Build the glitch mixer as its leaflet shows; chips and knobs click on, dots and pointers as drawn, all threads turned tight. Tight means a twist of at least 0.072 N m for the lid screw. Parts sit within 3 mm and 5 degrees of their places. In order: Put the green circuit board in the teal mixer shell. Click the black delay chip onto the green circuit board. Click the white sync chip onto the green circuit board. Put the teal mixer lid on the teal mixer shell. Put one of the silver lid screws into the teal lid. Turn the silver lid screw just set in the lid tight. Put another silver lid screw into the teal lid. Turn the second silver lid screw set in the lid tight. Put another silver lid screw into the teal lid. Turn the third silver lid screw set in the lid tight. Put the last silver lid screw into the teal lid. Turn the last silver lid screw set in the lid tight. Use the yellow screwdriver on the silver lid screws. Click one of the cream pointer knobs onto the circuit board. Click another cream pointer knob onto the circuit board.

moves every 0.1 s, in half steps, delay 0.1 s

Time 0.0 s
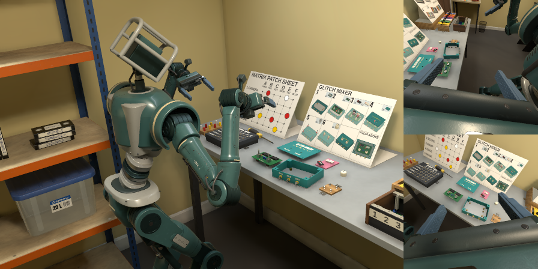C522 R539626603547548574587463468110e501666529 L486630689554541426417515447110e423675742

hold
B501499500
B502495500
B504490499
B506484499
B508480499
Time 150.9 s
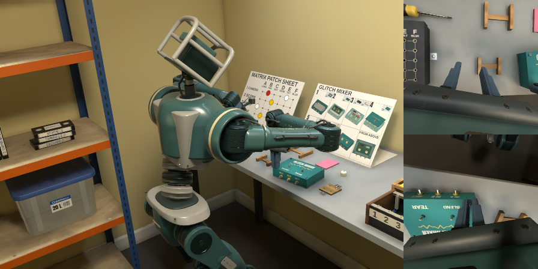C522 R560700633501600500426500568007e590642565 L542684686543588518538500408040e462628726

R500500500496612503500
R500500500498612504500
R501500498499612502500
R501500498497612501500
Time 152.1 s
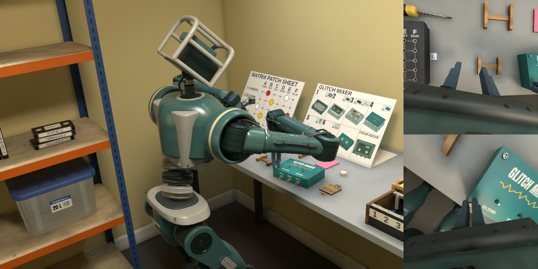C522 R560700633500600500598500481007e588650564 L542684686543588518538500408040e462628726

R500498500498612504500
R500498500498612504500
R500498500497614501500
R500498500497614501500
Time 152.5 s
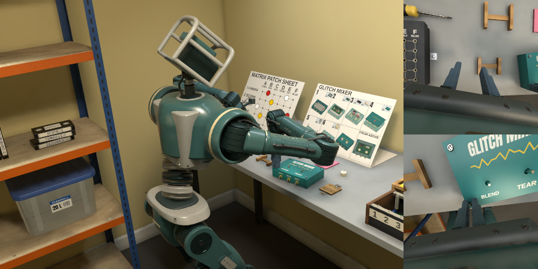C522 R560700633500600500550500413007e587654564 L542684686543588518538500408040e462628725

R500498500498614504500
R500498500499614502500
R500498500499614502500
R500498500498612504500
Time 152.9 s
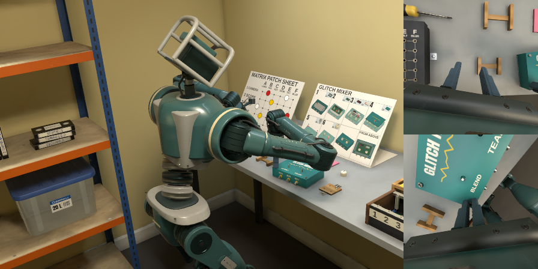C522 R560700633500600500466500406008e585658564 L542684686543588518538500408040e462628725

R500498500498604504500
R500498500497566501500
hold
R500498500500504500500
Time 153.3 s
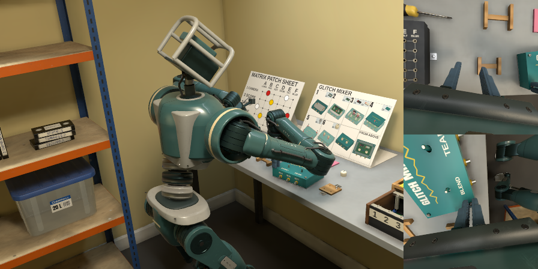C522 R560700633500600500418500442007e583662564 L542684686543588518538500408040e462628725

hold
R500498500500500500512
hold
hold
hold
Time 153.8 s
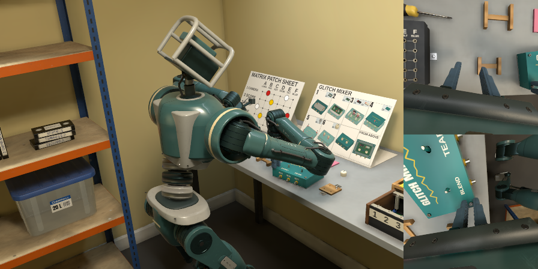C522 R560700633500600500418500442017e583662564 L542684686543588518538500408040e462628725

R501500498500496500500
R506490497500470500500
R515480490501442498500
R534478475501430498500
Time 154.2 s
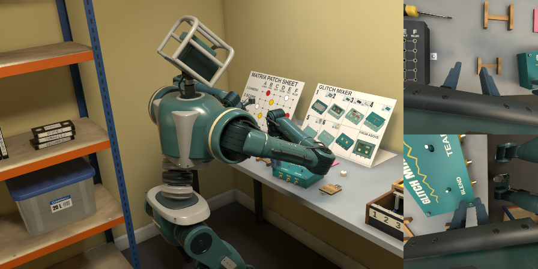C522 R561699632500600500424500435019e584661564 L542684686543588518538500408040e462628726

R553482460501428498500
R567490450501428498500
R576496445501428498500
R579500445501428498500
